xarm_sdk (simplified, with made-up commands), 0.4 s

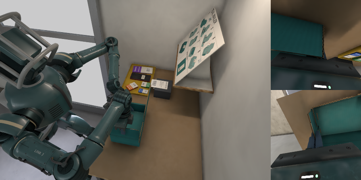R 446 -70 930, -1 -14 -99, 6 99 -14, 2. L 448 158 820, 50 -5 -86, 6 100 -2, 10. Base. Camera 565 -461 1637, -10 69 -72, 99 15 0
right.set_servo_cartesian([445.9, -69.6, 930.2, -171.7, 0.1, 176.6])
right.set_gripper_position(17)
left.set_servo_cartesian([447.6, 157.9, 820.3, -178.9, 30.2, 177.1])
left.set_gripper_position(75)
base.move(0.0, 0.0, 0.0)

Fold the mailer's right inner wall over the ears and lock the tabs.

right.set_servo_cartesian([447.1, -65.6, 945.2, -173.2, 0.2, 176.6])
right.set_gripper_position(233)
left.set_servo_cartesian([446.5, 158.3, 806.5, -179.9, 31.6, 176.7])
left.set_gripper_position(64)
